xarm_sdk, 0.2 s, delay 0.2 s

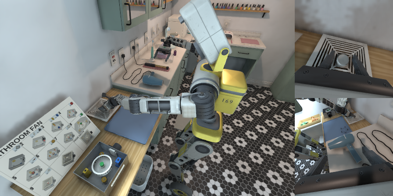R 442 -464 241, 14 81 -57, 98 -17 0, 110. L 715 102 43, 82 0 -58, 0 -100 0, 56. Base. Camera 101 685 773, 29 -71 -64, -93 -38 0
right.set_servo_cartesian([441.8, -464.2, 240.5, -180.0, -55.0, 79.9])
right.set_gripper_position(850)
left.set_servo_cartesian([714.7, 102.0, 43.4, 179.9, -54.7, 0.1])
left.set_gripper_position(431)
base.move(0.0, 0.0, 0.0)

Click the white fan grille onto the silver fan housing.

left.set_servo_cartesian([714.7, 101.5, 30.0, 179.9, -55.4, 0.2])
